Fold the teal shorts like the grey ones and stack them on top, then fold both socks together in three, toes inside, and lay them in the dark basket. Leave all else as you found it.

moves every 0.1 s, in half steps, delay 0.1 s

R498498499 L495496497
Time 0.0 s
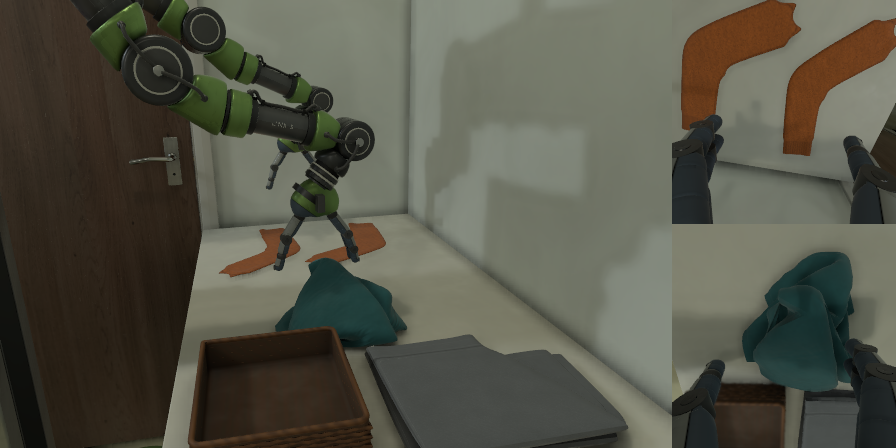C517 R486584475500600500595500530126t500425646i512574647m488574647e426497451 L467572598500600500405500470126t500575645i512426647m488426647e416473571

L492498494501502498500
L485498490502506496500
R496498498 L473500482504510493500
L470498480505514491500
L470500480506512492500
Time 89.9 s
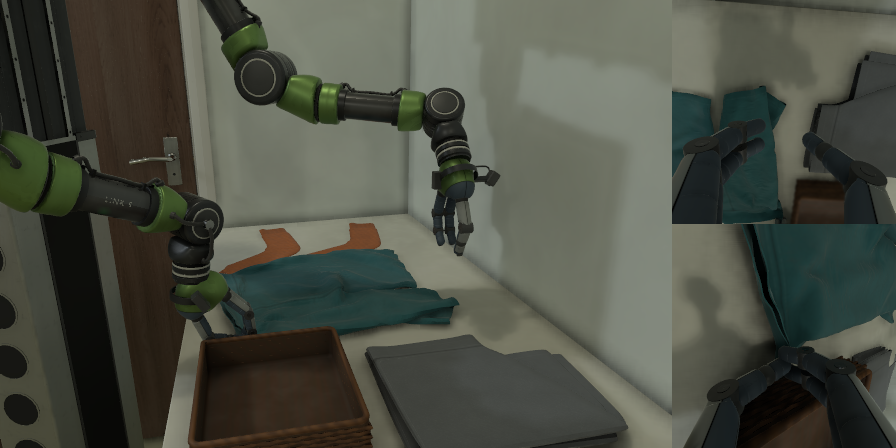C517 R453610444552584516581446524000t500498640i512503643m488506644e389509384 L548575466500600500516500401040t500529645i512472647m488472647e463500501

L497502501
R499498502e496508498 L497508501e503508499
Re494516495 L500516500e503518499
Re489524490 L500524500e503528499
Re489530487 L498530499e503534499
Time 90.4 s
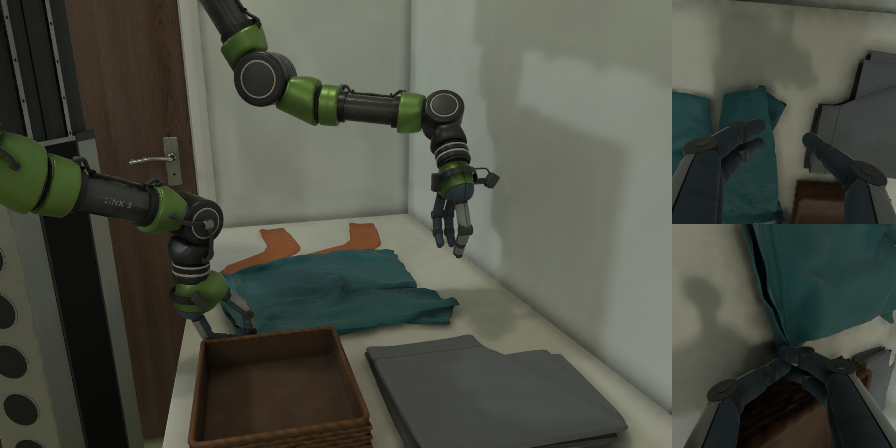C517 R453609444552584516581446524000t500498640i512503643m488506644e389510384 L548577466500600500516500401040t500529645i512472647m488472647e463502501

R498498499e487536486 L497538501e500540500
Re487540486 L497542501e500544500
Re487542486 L497546501e502548501
Re489544487 L497546501e503548499
Re489544487 L498548499e503548499
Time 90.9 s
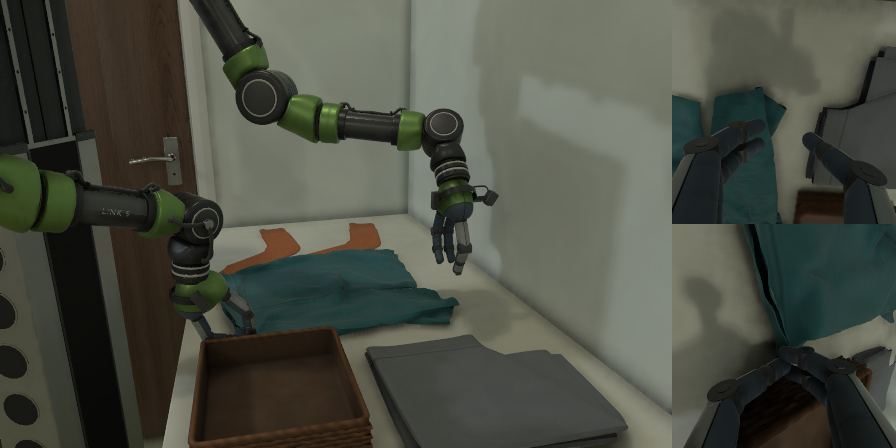C517 R453609444552584516581446524000t500498640i512503643m488506644e386518380 L548585466500600500516500401040t500529645i512472647m488472647e463511501

Re490542488 L500544500e503546499
Re491538491 L500540500e503542499
R499500502e494534495 L497534501e500536500
Re496526495 L497528501e500528500
L497520501e500520500
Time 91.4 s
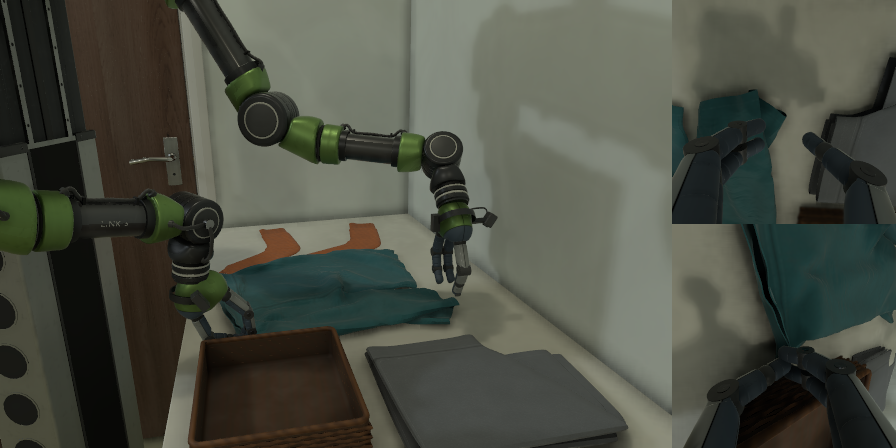C517 R453609444552584516581446524000t500498640i512503643m488506644e384527378 L548595466500600500516500401040t500529645i512472647m488472647e463521501

Le503512499
hold
hold
hold
L497502501
L497506501
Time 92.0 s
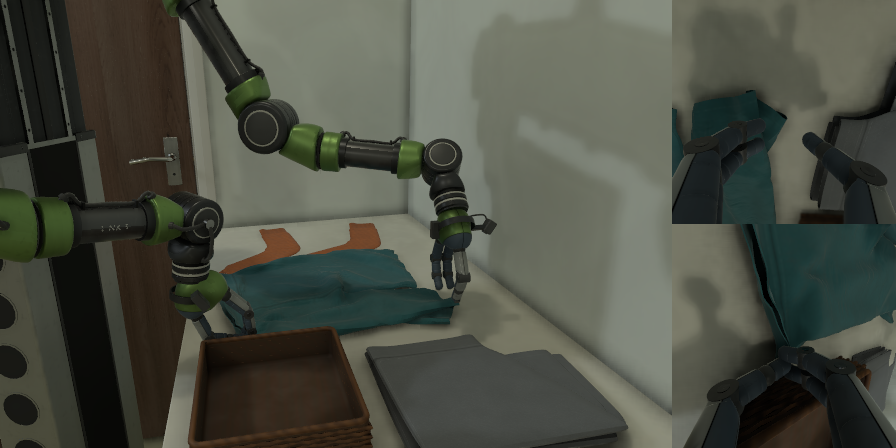C517 R453609444552584516581446524000t500498640i512503643m488506644e383529377 L548598466500600500516500401040t500529645i512472647m488472647e463524501

L496510498500502500500
L496510498500504500500
L496512498
L496512500500504500500
L496512500
